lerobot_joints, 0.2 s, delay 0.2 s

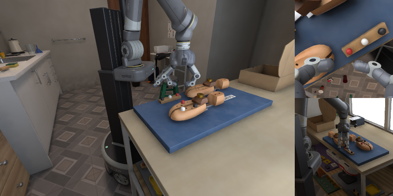R joints 22 8 -8 126 -12 53 124, 410 -199 92, 0 0 -100, -98 -18 0, 36, tips 0 -31 158, 30 125 157, 0 28 160, -30 125 156. Torso joints 652. Base. Camera 497 -854 343, -34 83 -43, 93 36 -5
{"j1.pos": 22.3, "j2.pos": 8.3, "j3.pos": -8.0, "j4.pos": 126.1, "j5.pos": -12.2, "j6.pos": 53.4, "j7.pos": 124.1, "grip.pos": 24, "thumb_x.pos": 0.0, "thumb_y.pos": -30.8, "thumb_z.pos": 157.6, "index_x.pos": 30.3, "index_y.pos": 124.6, "index_z.pos": 157.1, "middle_x.pos": 0.0, "middle_y.pos": 28.4, "middle_z.pos": 159.9, "ring_x.pos": -30.3, "ring_y.pos": 124.8, "ring_z.pos": 156.4, "t1.pos": 652.1, "forward.pos": 0.0, "left.pos": 0.0, "turn_left.pos": 0.0}

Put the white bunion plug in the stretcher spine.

{"j1.pos": 26.8, "j2.pos": 8.6, "j3.pos": -11.4, "j4.pos": 129.4, "j5.pos": -10.1, "j6.pos": 49.4, "j7.pos": 119.1, "grip.pos": 24, "thumb_x.pos": 0.0, "thumb_y.pos": -30.7, "thumb_z.pos": 157.7, "index_x.pos": 30.3, "index_y.pos": 124.6, "index_z.pos": 157.2, "middle_x.pos": 0.0, "middle_y.pos": 29.4, "middle_z.pos": 160.3, "ring_x.pos": -30.3, "ring_y.pos": 123.9, "ring_z.pos": 157.0, "t1.pos": 652.1, "forward.pos": 0.0, "left.pos": 0.0, "turn_left.pos": 0.0}
